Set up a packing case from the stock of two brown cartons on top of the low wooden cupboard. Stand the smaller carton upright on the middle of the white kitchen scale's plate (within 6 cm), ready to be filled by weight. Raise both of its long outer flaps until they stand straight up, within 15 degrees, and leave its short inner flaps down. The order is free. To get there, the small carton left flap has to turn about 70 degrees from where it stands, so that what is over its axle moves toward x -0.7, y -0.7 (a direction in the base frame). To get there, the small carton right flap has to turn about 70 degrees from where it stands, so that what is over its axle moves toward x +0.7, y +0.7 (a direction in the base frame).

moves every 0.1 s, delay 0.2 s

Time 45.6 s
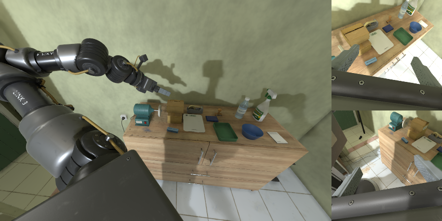C537 R580561263439547564564481575110e637567171 L497561375569557545556498417110e388521329

hold
L501502505500501499500
L503504512501502497500
L507509525502503493500
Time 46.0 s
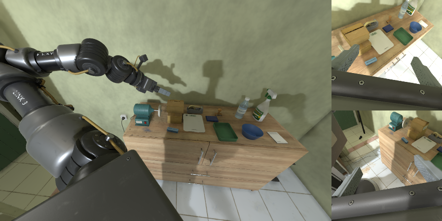C537 R580561263439547564564481575110e636567171 L497562376570557544555497417110e388522330

L510513540503505490500
L511517548504506489500
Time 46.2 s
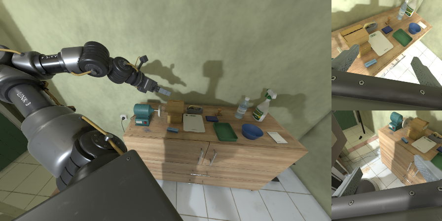C537 R580561263439547564564481575110e636567171 L497562379572554544554497416110e388524331

L511519551504506489500
L511520550504506489500
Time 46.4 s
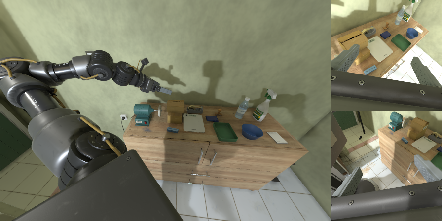C537 R581561263439547564564481575110e637567171 L501567390579546541549494413110e388536337

L510520550504507491500
L508522549504507493500
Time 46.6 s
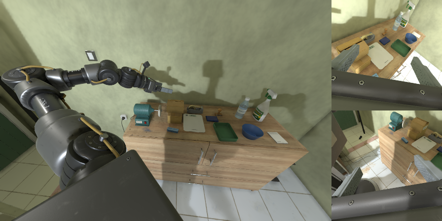C537 R581561263439547564564481575110e637567171 L503570398583540539545492411110e389539340

L507524549504507495500
L506526548503508497500
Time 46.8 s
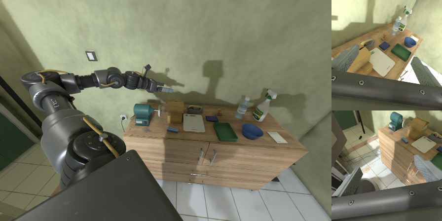C537 R581561263439547564564481575110e637567171 L505574409587534535540492409110e392544345

L505528547503508500500
L503531545503509506500
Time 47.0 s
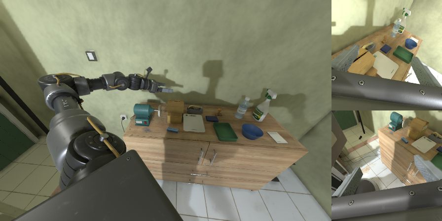C537 R581561263439547564564481575110e637567171 L507581421591530529533494406110e400551354

L500534542503509511500
L498533534502508514500
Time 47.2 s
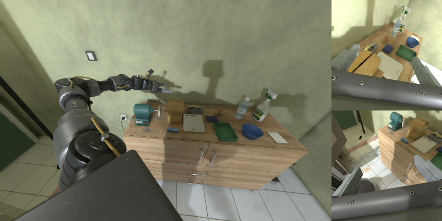C537 R581561263439547564564481575110e637567171 L508587431591533524526497404110e408557360

L496530525501507516500
L495526516501507518500
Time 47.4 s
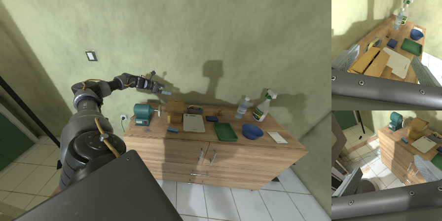C537 R581561263439547564564481575110e637567171 L507593437590539520521500402110e413560363

L493523510501507520500
L492520506501506520500
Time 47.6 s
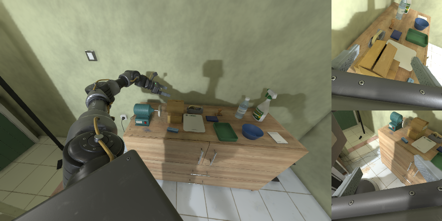C537 R581561263439547564564481575110e637567171 L507600442586548515516503401110e423563368

L491518504501505520500
L490519504501504520500e540479509
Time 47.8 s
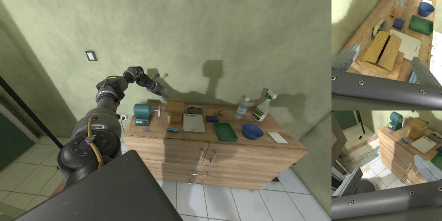C537 R581561263439547564564481575110e637567171 L505604444580559512510506401110e435561373

L489518505501504520500e538480504
L488519505501504520500
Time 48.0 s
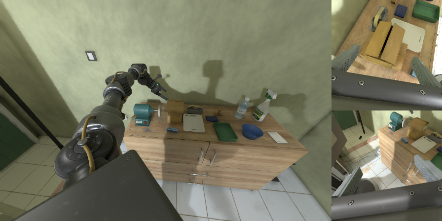C537 R580561263439547564564481575110e636567171 L504608445571569510505508400110e445556375

L488517506501504520500
L490515505501504517500
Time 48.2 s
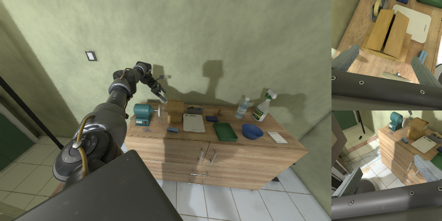C537 R581561263439547564564481575110e637567171 L502612446561579508501510400110e453552376

L494510503501503512500
L495506501501501507500
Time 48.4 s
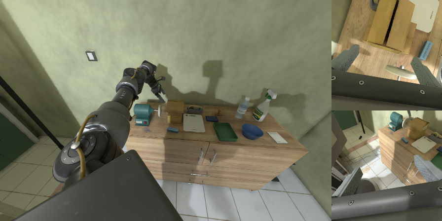C537 R580561263439547564564481575110e637567171 L499616447550586507496510401110e462551376

L497503501
hold
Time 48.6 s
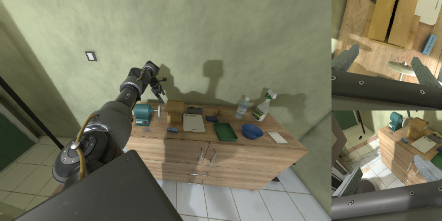C537 R580561263439547564564481575110e636567171 L498617448544589507494511401110e467551376

hold
hold
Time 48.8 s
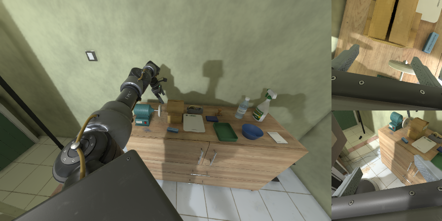C537 R581561263439547564564481575110e637567171 L498618448543590507493511401110e468551376

hold
L502505500
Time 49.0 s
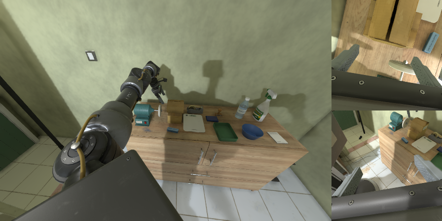C537 R581561263439547564564481575110e636567171 L498618448543590507494511401110e468551376

L505512500
L510521502
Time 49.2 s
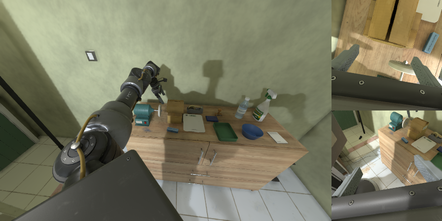C537 R580561263439547564564481575110e636567171 L498618448543590507494511401110e468551376

L514527503
L514529503
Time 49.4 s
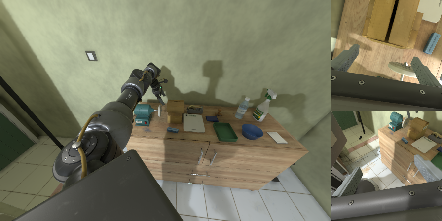C537 R581561263439547564564481575110e637567171 L499621448543590507494511401110e469553376

L513527502
L510521502
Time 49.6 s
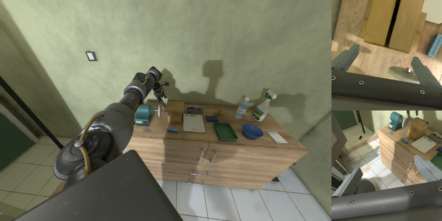C537 R580561263439547564564481575110e636567171 L503629449543590507493511401110e472559376

L507514502
L503508501
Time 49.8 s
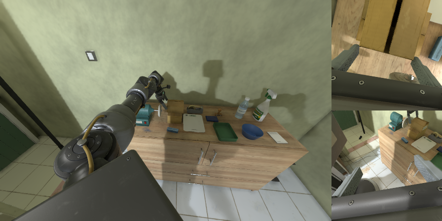C537 R581561263439547564564481575110e636567171 L506634449543590507493511401110e474563376

hold
hold
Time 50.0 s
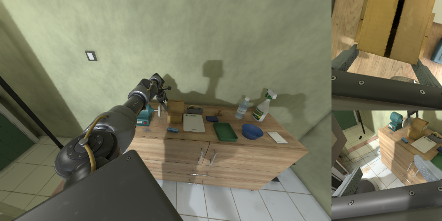C537 R581561263439547564564481575110e636567171 L506636449543590507494511401110e475564375

L500499500
hold
hold
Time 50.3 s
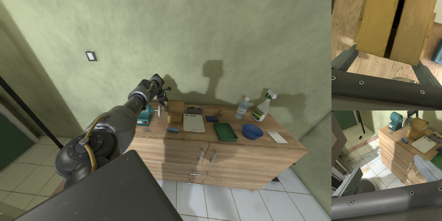C537 R581561263439547564564481575110e637567171 L506636449543590507494511401110e475565375

R500504507499501500460 L500499500500500500485
R499509516498501500460
R498517529497502500460 L500500500
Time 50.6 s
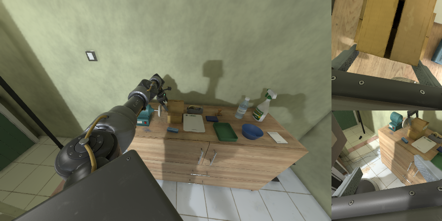C537 R580561263439547564564481575110e636567171 L506636449543590507494511401110e475565375

R498523540496503500460
R498527546496504500460
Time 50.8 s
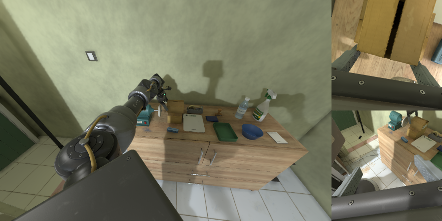C537 R580563266440548564564482575108e637567174 L506635450543590507494511401102e475565376

R498528548496504500460 L501503501
R498529548495504499460 L503496497500502500500e502497500
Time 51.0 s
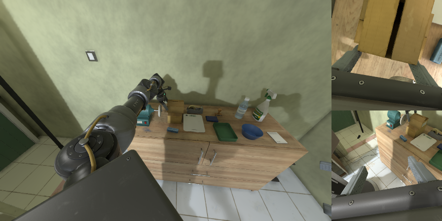C537 R580569277441550563566485574071e636570186 L506635450543590507494511401099e475564376

R499529547495504499460 L507489491501504500500
R499528547495505499464 L515487476500508500500
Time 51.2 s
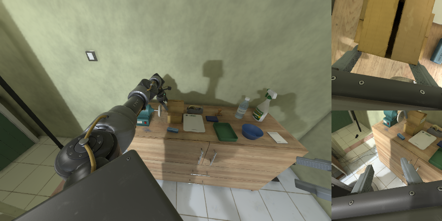C537 R580575286442552563568487572043e635572195 L506635449543590507493511401099e475564375

R498528547495505500500 L522486460499513500500
R497527547496504500500 L527489451499517500500
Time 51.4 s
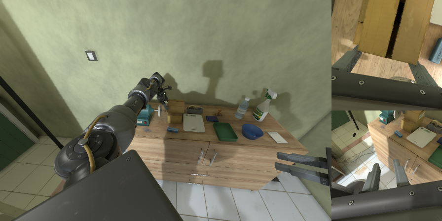C537 R580581296444555563570490571014e633573204 L508633447544590506490512401099e473559376

R497527547496504499500 L528494449500519500500
R499528547496505499500 L530500449500519500500
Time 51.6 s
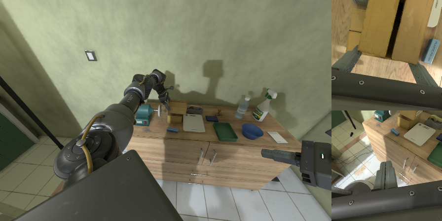C537 R579585304446556562571492570000e631573208 L512631440544590502483511402098e468557376

R499529547495505500500 L531503449499518500500
R499529546496504500500 L531504451499516500500
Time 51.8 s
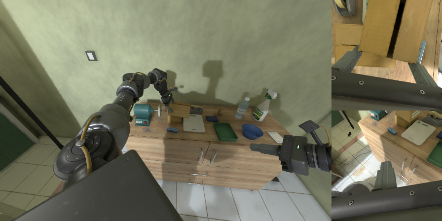C537 R579592316448559561573494568000e627574220 L520629427543590496466512407098e458556377

R497530545496504499500 L530505451499516500500
R494532541497504499500 L529505452499516500500
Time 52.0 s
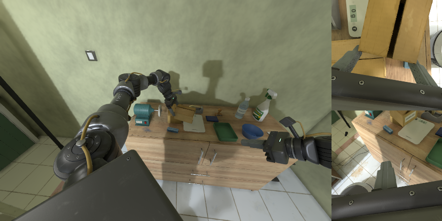C537 R579597323449560561575496566000e625575224 L524630419542590492458512410098e457556376

R491533537498503500500 L529505453499516499500
R489535532498502500500 L529505454499515500500
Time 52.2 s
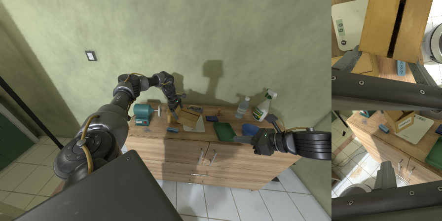C537 R578603333450562560576498565000e620574232 L530631409541590487448512416098e457557376

R488535527499502500500 L527504457499514500500
R489528519 L522503466499512500500
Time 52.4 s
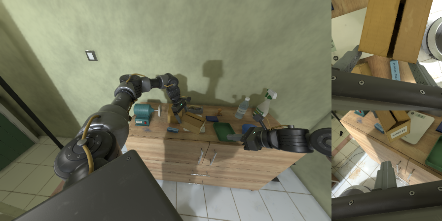C537 R576612343451564560577500563000e612576242 L538632397539590481436512424098e461558376

R492519512 L514502477499508500500
R496509506 L507501488
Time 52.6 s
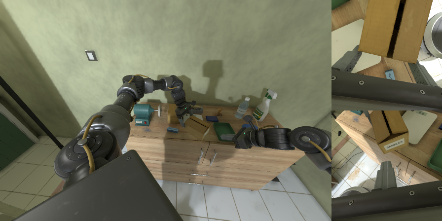C537 R574618347452564559578500563000e609577244 L542633390537590478430511429098e462558376

L502500495
R500500500 L500499499500501499500
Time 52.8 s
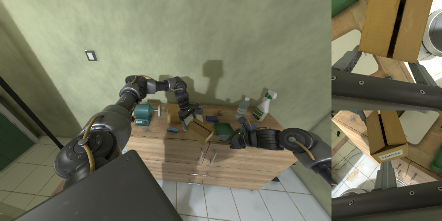C537 R572623350452564560578500562000e606579247 L545633385535590475426511434098e466559376

hold
L500500500500500500500
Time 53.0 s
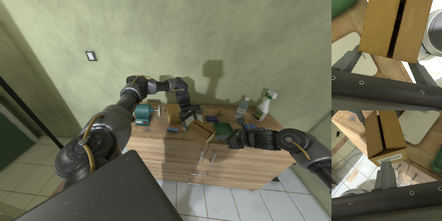C537 R572623350452564560578500562000e606579247 L546633384535590475426511434098e466559376

R499501502501500499500 L500500500500499500504
R496504505503499498500
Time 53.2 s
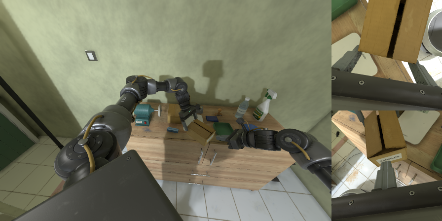C537 R572623350452564560578500562000e606579247 L546633384536590475425511435098e465559376

R493507509504498497500 L500499500500500500500
R493509511505498496500
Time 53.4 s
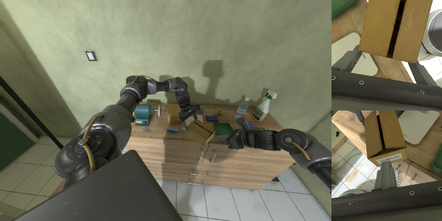C537 R572623351453564560578499562000e606579247 L546633384536590475425511434098e465559376

R492507512505498497500 L500500500
R492505510503499498500
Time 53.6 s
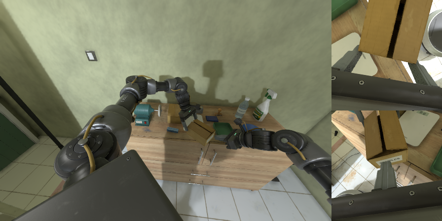C537 R571625352453563561577496563000e604580248 L546633384536590475426511434097e465559377

R493501507
R496497505
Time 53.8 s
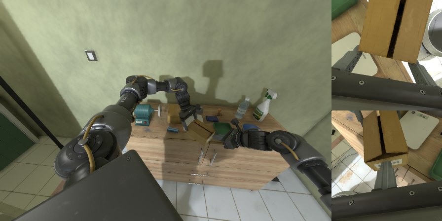C537 R568627356454562563576491564000e601581250 L546633384536590475425511434097e465559376

R497494503
R497493502
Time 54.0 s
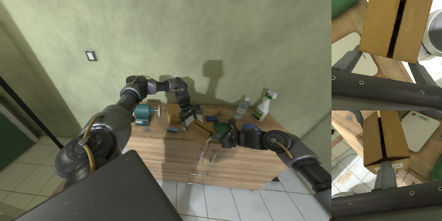C537 R568627357454562563576491564000e601581251 L546633384536590475425511434097e465559376

R498494501
R499496500
